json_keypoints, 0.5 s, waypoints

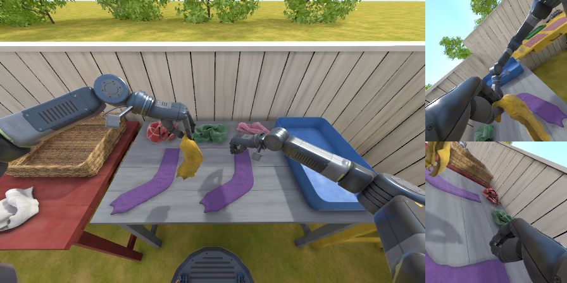R 539 -104 866, 15 19 -97, 60 76 24, 0, tips 14 43 123, 22 51 126, 4 50 126, -13 51 122, -27 53 110. L 429 79 1074, 2 -34 -94, -8 94 -34, 0, tips 16 -35 124, 21 -52 126, 2 -48 126, -12 -47 122, -27 -49 109. Base. Head 0 43. Camera 95 0 1387, 70 0 -71, 0 -100 0
{"right": {"points": [520.9, -126.5, 982.9, 532.6, -111.2, 864.0, 544.7, -96.0, 868.9], "thumb": [13.8, 42.7, 123.0], "index": [21.7, 51.4, 125.7], "middle": [4.0, 50.2, 125.6], "ring": [-12.7, 51.0, 121.9], "little": [-27.2, 53.2, 109.6]}, "left": {"points": [426.2, 119.8, 1186.8, 428.2, 88.5, 1070.6, 429.7, 69.8, 1077.4], "thumb": [15.8, -35.5, 124.3], "index": [21.5, -52.4, 126.3], "middle": [1.8, -48.4, 126.4], "ring": [-12.2, -46.9, 121.8], "little": [-27.1, -48.8, 109.1]}, "base": [0.0, 0.0, 0.000], "head": [-0.001, 0.751]}

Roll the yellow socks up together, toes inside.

{"right": {"points": [520.4, -125.9, 983.2, 532.2, -110.9, 864.3, 544.4, -95.2, 869.2], "thumb": [14.9, 45.5, 123.0], "index": [21.1, 48.4, 124.7], "middle": [3.5, 49.7, 125.3], "ring": [-12.7, 51.1, 121.9], "little": [-27.1, 53.2, 109.5]}, "left": {"points": [426.3, 119.9, 1185.9, 428.3, 88.5, 1069.7, 429.8, 69.8, 1076.5], "thumb": [19.9, -69.8, 107.2], "index": [19.1, -29.2, 115.9], "middle": [5.5, -36.9, 120.0], "ring": [-12.2, -47.8, 121.9], "little": [-27.5, -49.5, 109.1]}, "base": [0.1, 0.0, 0.000]}
